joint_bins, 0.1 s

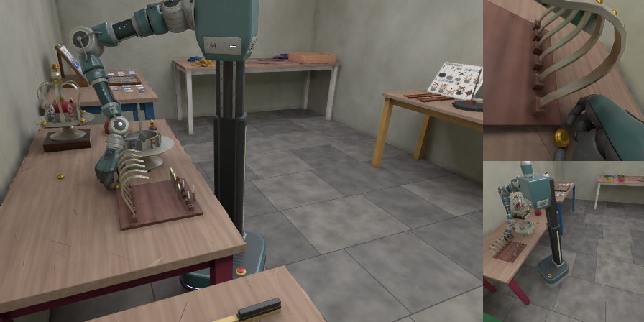R joints 49 68 -120 99 -28 -33 123, 339 -325 735, -3 0 -100, 100 5 -3, 20, tips 17 23 106, 17 71 107, 6 43 74, -10 40 66, -21 39 59. Torso joints 818. Base. Camera 1263 328 1308, -90 -18 -40, -21 98 3

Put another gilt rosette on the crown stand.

127 127 128 127 128 128 129 48 128 129 128 128 127 128 128 128 128 128 128 128 128 128 127 128 128 128 128
